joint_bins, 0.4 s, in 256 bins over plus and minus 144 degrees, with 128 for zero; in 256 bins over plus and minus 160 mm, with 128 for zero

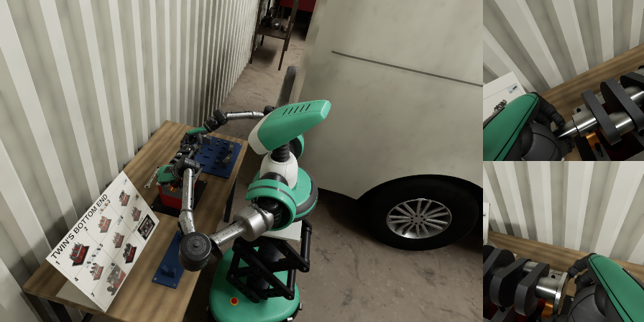R joints 61 74 -48 129 73 -54 65, 479 -146 199, 1 56 -83, 100 0 1, 34, tips 13 16 124, 15 84 125, 7 45 62, -11 43 56, -22 42 51. L joints 91 56 -74 127 62 -75 77, 477 84 200, 0 -27 -96, -100 1 0, 3, tips 16 -35 124, 15 -63 125, 7 -44 63, -10 -42 56, -22 -42 51. Torso joints 231. Base. Camera 96 935 1112, 9 -77 -63, -96 -23 14

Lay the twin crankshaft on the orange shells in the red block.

125 129 127 128 125 131 128 49 128 128 128 128 128 128 128 128 128 128 128 128 128 128 128 126 128 126 128 125 130 129 0 128 128 128 128 128 128 128 128 128 128 128 128 128 128 128 128 128 128 128
